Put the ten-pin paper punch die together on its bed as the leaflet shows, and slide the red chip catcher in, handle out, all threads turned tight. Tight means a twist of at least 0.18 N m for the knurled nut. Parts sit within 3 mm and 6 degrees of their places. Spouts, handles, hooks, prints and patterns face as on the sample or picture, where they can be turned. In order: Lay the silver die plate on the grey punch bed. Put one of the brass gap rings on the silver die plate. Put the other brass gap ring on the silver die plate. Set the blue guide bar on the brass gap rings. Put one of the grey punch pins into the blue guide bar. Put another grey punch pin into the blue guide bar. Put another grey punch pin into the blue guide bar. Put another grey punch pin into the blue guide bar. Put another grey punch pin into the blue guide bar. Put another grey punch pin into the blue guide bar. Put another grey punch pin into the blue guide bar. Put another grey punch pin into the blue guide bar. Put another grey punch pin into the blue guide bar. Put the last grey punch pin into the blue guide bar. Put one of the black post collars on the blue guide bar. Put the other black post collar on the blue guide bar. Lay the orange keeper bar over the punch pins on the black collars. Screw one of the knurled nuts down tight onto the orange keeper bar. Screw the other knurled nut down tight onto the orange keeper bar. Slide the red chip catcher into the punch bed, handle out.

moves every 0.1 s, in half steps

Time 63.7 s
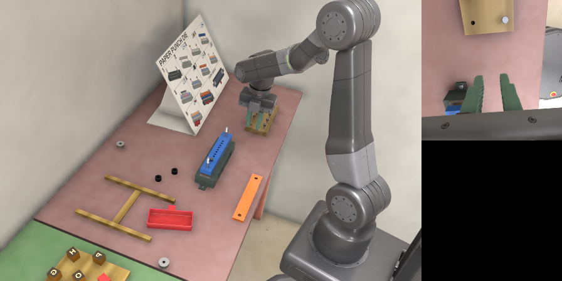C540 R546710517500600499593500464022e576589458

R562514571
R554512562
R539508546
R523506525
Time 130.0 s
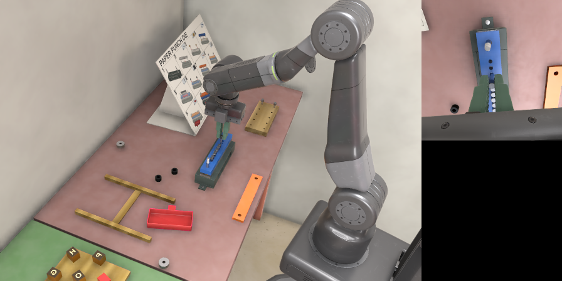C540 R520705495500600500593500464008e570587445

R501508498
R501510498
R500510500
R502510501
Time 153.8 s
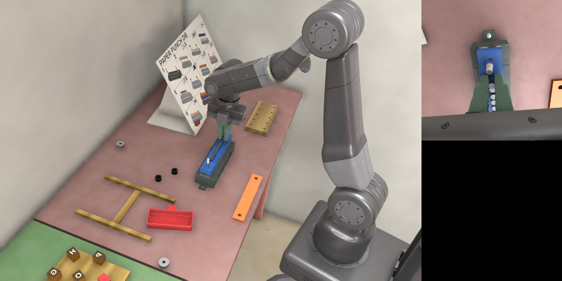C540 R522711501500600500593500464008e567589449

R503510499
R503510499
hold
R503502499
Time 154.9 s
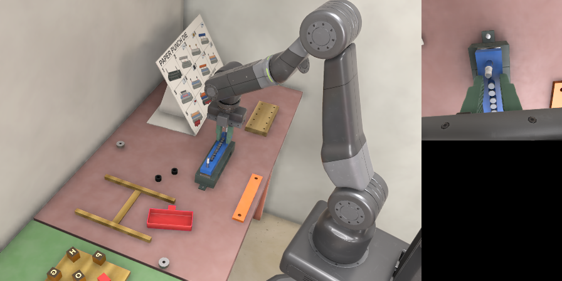C540 R522712501500600500593500464022e566590450

R500478500
R496468494
R486466486
R464476475
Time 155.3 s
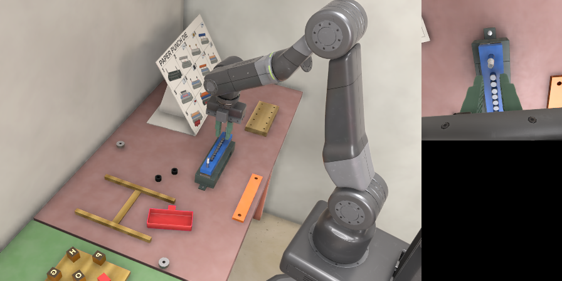C540 R520707500500600500593500464022e568588447

R438492459
R421506448500500500513
R416512442
R416516442
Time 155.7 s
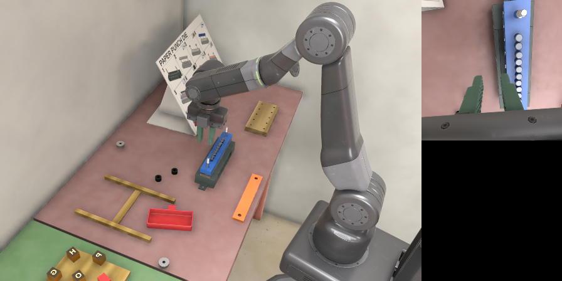C540 R505707490500600500593500464034e561590444

R418520443
R418522445
R418524445
R421528446
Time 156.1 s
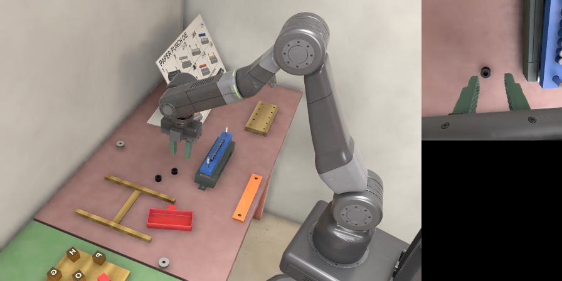C540 R487712478500600500593500464035e549595441

R425532450
R440532459
R463528474
R483518488
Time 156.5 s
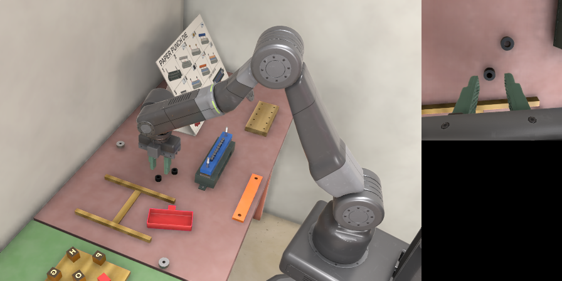C540 R474719469500600500593500464035e539602438

hold
hold
hold
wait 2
R504498501
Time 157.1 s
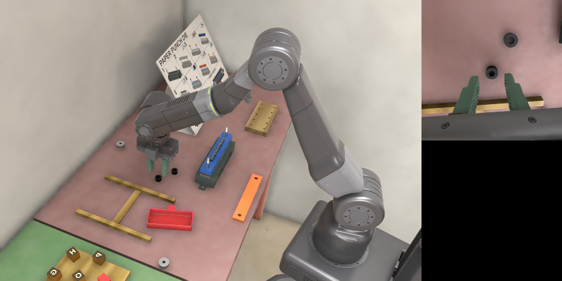C540 R473720468500600500593500464035e538602438

hold
hold
hold
R502508501
R502520501
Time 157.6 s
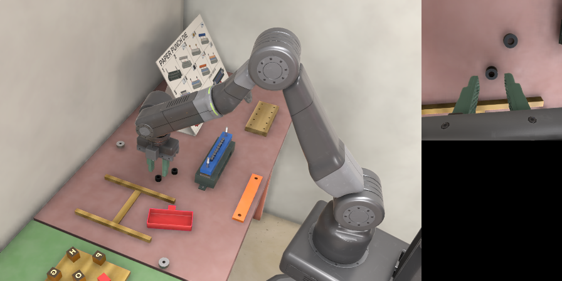C540 R473721469500600500593500464035e538603438

R502530501
R503532499
R503524499
R500514500
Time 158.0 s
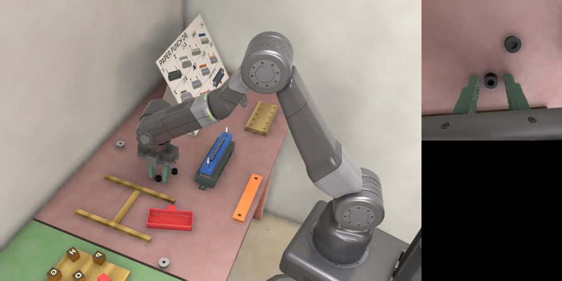C540 R474727469500600500593500464035e535605438

R502506501
hold
hold
R502498501500500500465
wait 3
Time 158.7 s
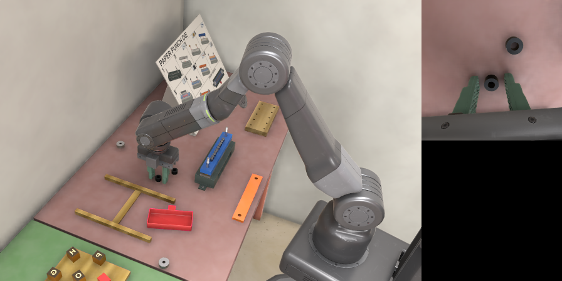C540 R473728469500600500593500464035e534606439

hold
R501498498
hold
hold
R502496501
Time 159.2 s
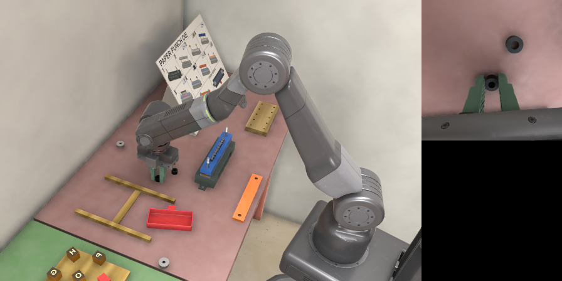C540 R473728468500600500593500464018e534606439

R504482501
R510464501
R532440501
R558426499
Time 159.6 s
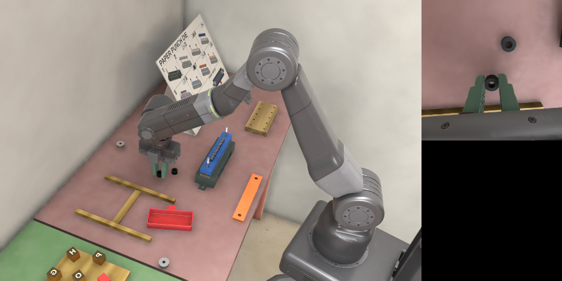C540 R476721469500600500593500464018e539602438

R578422500
R587428501
R593436501
R595442502
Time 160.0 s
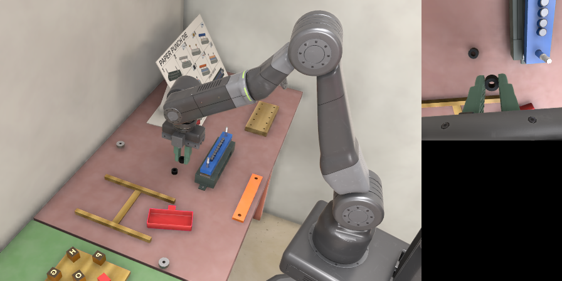C540 R494706469499600500593501464018e558590435

R590456503
R578472500
R549496500
R522514499
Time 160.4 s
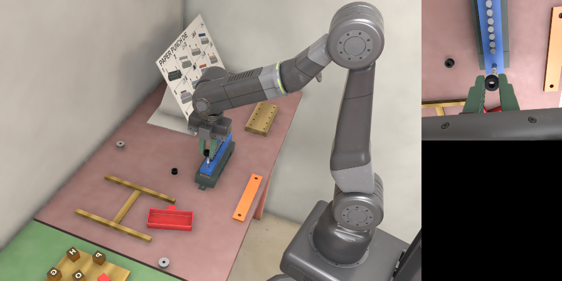C540 R509700469499600500593501464018e573584433

R506514500
hold
hold
R500500500
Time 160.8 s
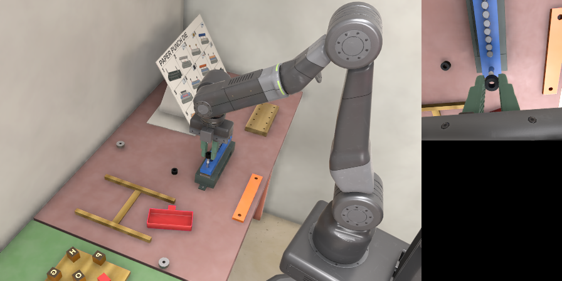C540 R510702469500600500593500464018e572584433

hold
R500502500
R501504503
R501506503
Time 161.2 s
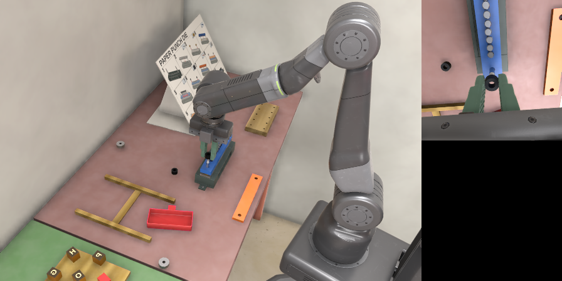C540 R510702470500600500593500464018e571585433

R502508501
R501510498
R501510498
R500510500
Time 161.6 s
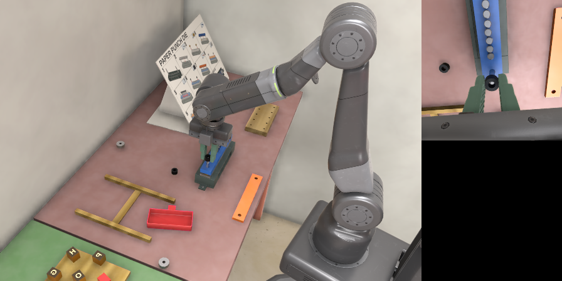C540 R510705469500600500593500464018e570585434

R502510501
R502512501
R502512501
R503510499
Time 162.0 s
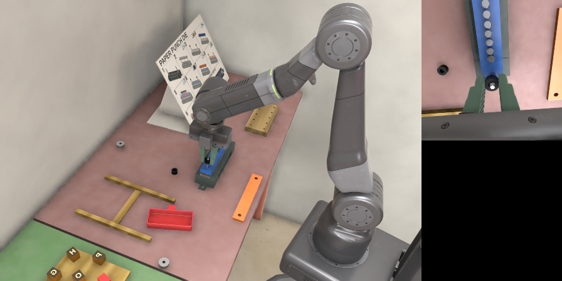C540 R510707470500600500593500464018e568586434

R503510499
R502512501
R500510500
R500510500
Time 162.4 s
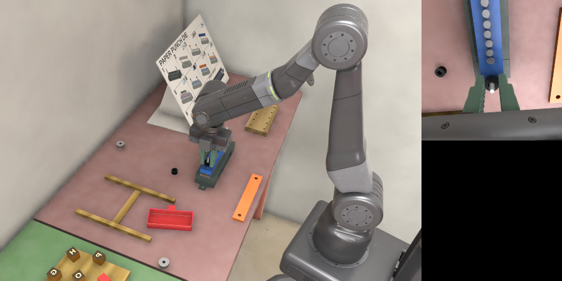C540 R510710470500600500593500464018e567586435

R502510501
R502510501
R502510501
R502508501
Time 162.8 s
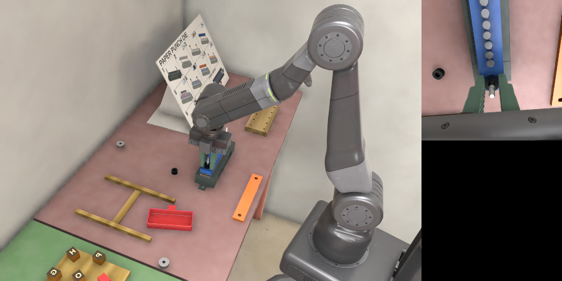C540 R510712470500600500593500464018e565587435

hold
hold
R502500501
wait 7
R502500501500500500517
hold
hold
hold
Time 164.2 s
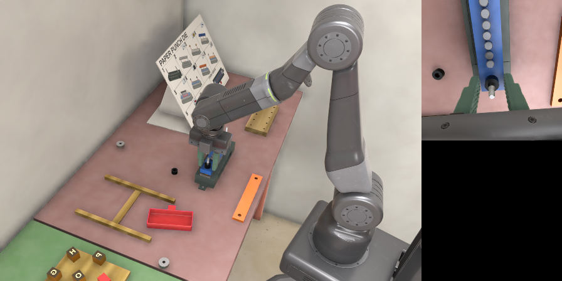C540 R510712470500600500593500464035e565587436

R501496498
R501486498
R500474500
R500448500
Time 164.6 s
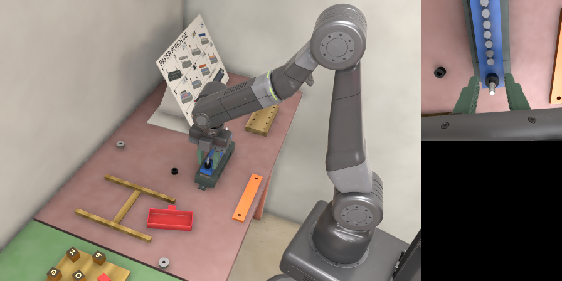C540 R510710470500600500593500464035e567586435

R497426501
R488430504
R474454508
R455496514
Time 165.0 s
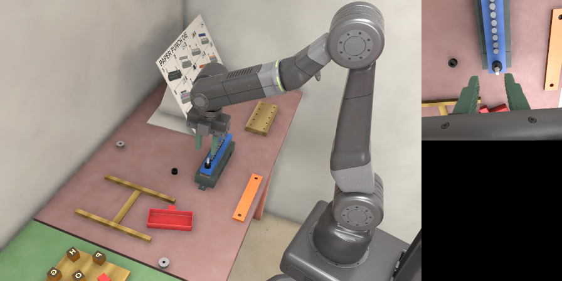C540 R507696471500600500593500464035e572584433

R440534519
R433560521
R436570519
R443574518
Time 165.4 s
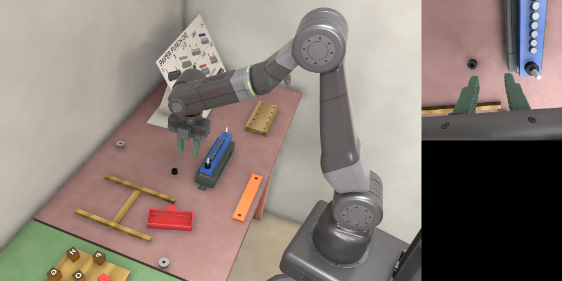C540 R493707475500600500593500464035e556591438

R450570516
R466556511
R483536505
R496516501
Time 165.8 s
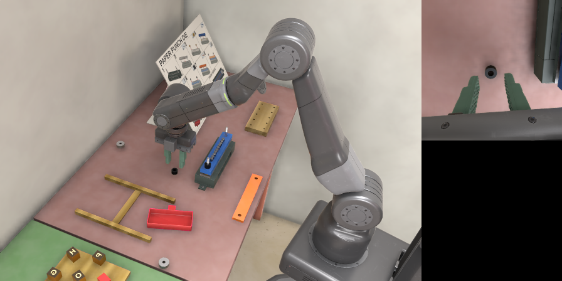C540 R485719477500600500593500464035e544599442

R500504500
hold
hold
R502508501
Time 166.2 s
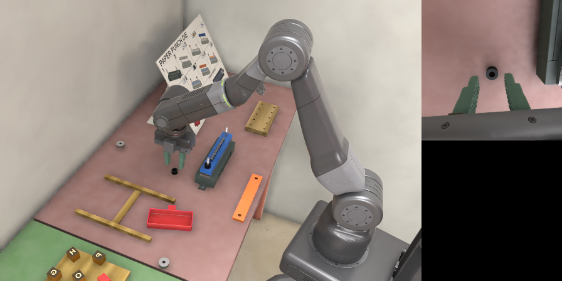C540 R485720477500600500593500464035e544599442

R503518499
R503528499
R503532499
R502526501
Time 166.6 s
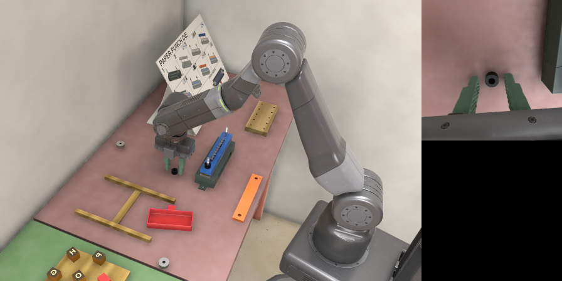C540 R485727477500600500593500464035e541601443

R502514501
R503506499
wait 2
R502498501500500500465
hold
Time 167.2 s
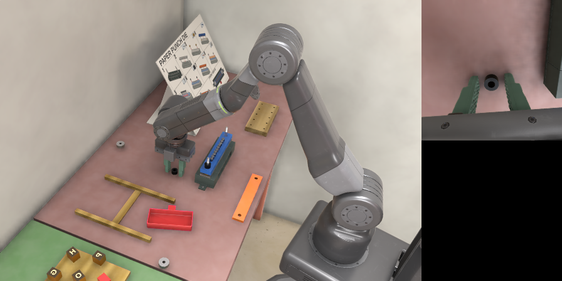C540 R485728477500600500593500464035e539602443

hold
hold
hold
hold
R500496500
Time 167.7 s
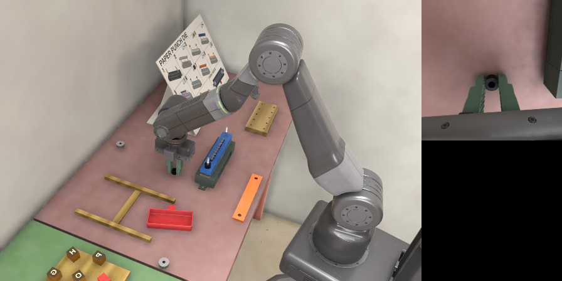C540 R485728477500600500593500464018e539602443

R502482501
R509466505
R529450519
R553442536
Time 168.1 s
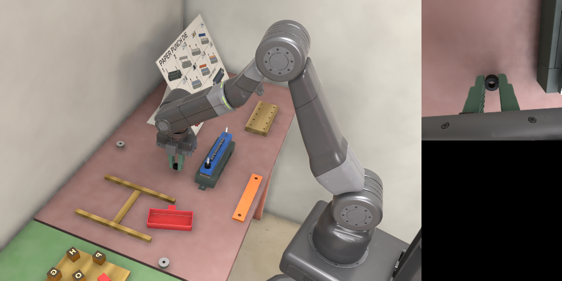C540 R487722479500600500593500464018e544599443

R569438550
R575442557
R577446557
R579448558
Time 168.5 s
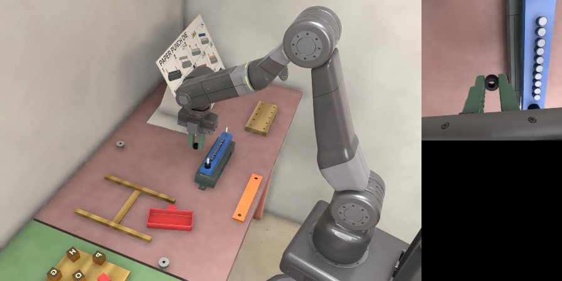C540 R502710490500600500593500464018e558592446

R581450559
R582456557
R575466552
R562478546
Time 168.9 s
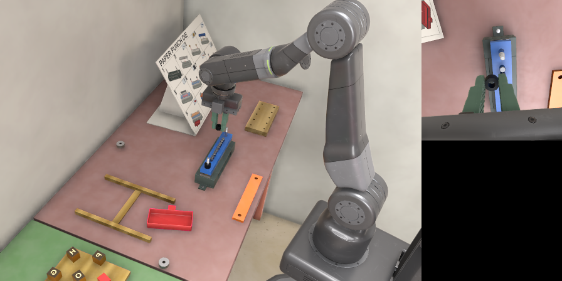C540 R517701501500600500593500464018e570587447

R537498528
R516514510
R504514499
hold
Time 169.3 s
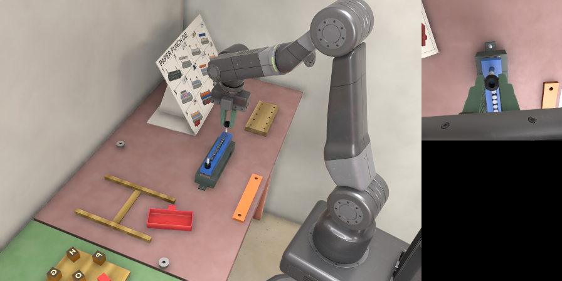C540 R524702507500600500593500464018e571588449

hold
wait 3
R499500497
hold
hold
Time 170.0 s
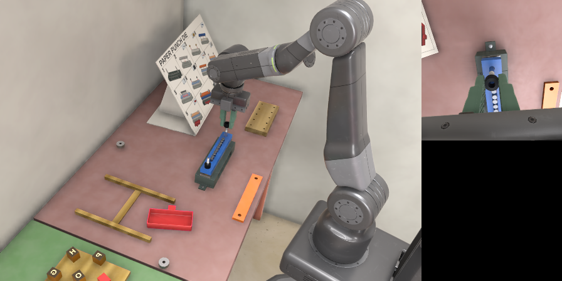C540 R524702506500600500593500464018e571588449

hold
hold
R502502501
R502506501
R502510501
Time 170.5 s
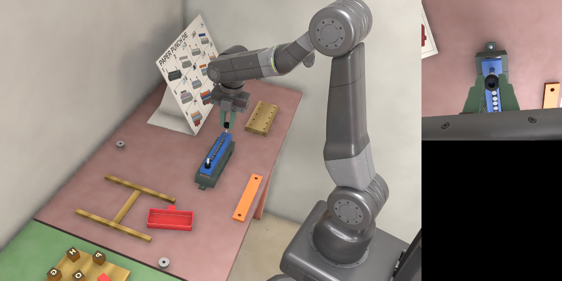C540 R524703507500600500593500464018e570588449

R501510498
R501510498
R501510498
R503510499
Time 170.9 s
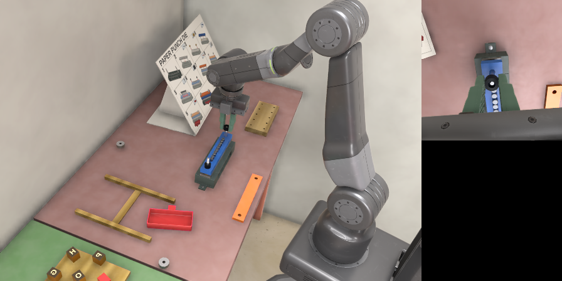C540 R524705507500600500593500464018e569588450

R503510499
R501510498
R501510498
R501510498
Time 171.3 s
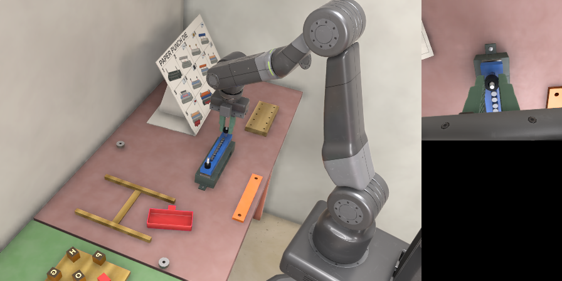C540 R524708507500600500593500464018e568589451

R503510499
R503510499
R500510500
R500512500
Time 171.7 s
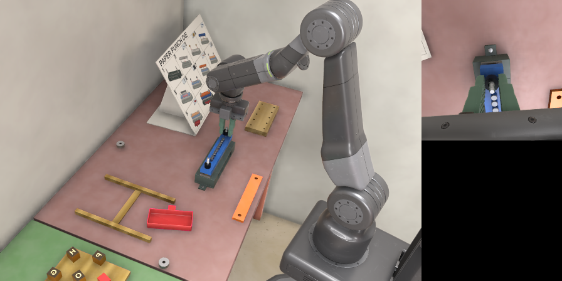C540 R524710507500600500593500464018e567590452

R501510498
R501510498
hold
hold
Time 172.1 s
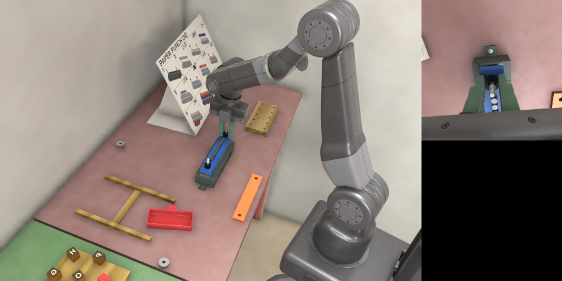C540 R524712507500600500593500464018e566590453

hold
R502500501500500500517
hold
hold
R501500498
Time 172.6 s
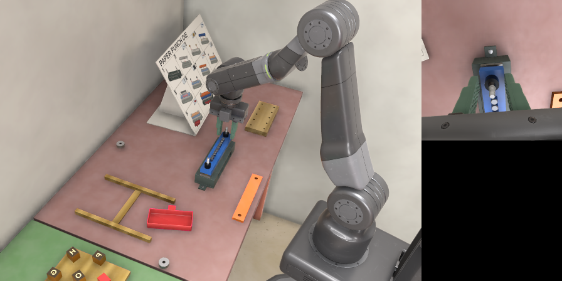C540 R524712507500600500593500464035e565591453

R501494498
R501482498
R501462496
R503438492
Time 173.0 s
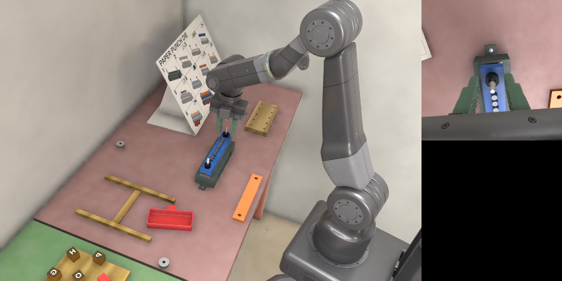C540 R524709507500600500593500464035e567589452

R508428477
R518440449
R527464425500500500513
R532488411
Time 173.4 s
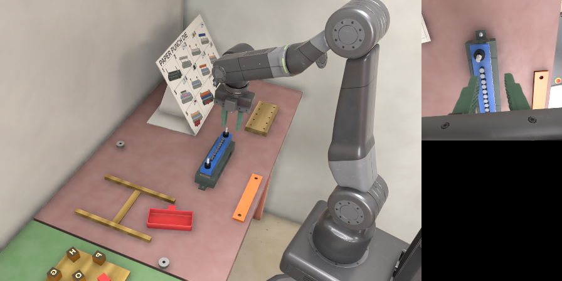C540 R526697499500600500593500464035e578584441

R532504405
R532516405
R531522407
R530526409
